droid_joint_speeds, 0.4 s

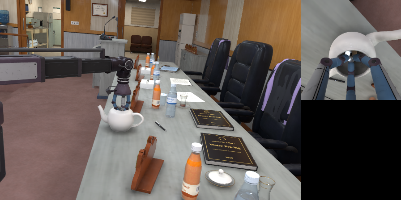R joints 50 138 138 0 -90 -60, 514 -547 104, 0 0 -100, 98 18 0, 12, tips 0 -14 146, 13 7 146, -11 7 147. Torso joints 660. Camera -800 -568 547, 96 -9 -27, -7 -99 9

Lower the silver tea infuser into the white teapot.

[0.00, 0.000, 0.000, 0.00, 0.00, 0.00, 0.89, 0.000, -0.010, 0.002, 0.009, 0.006, 0.003, -0.011, 0.006, 0.003, 0.000]
